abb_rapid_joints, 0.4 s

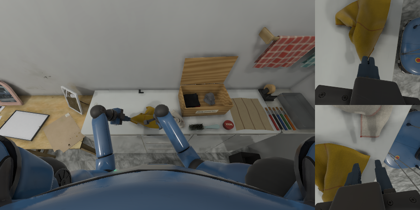R joints -31 4 102 0 -102 92, 419 -12 58, 6 4 -100, -87 -49 -7, 32. L joints 16 -4 113 31 -102 -101, 444 198 102, 23 -47 -85, -97 0 -26, 1. Torso joints 717. Base. Head 0 58. Camera 99 0 832, 53 0 -85, 0 -100 0
T_ROB_R: MoveAbsJ [-31.0,4.3,102.4,-0.1,-102.4,91.5], vmax, fine, tool0;
T_ROB_R: g_MoveTo 31.9;
T_ROB_L: MoveAbsJ [15.5,-3.7,113.4,31.4,-101.6,-100.8], vmax, fine, tool0;
T_ROB_L: g_MoveTo 1.5;
Set_torso [717.4];
Set_base [0.0,0.0,0.0];
Set_head [0.1,57.9];

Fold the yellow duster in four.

T_ROB_R: MoveAbsJ [-30.9,4.3,97.0,-0.1,-97.1,91.4], vmax, fine, tool0;
T_ROB_L: g_MoveTo 3.5;
Set_base [0.0,0.1,0.0];
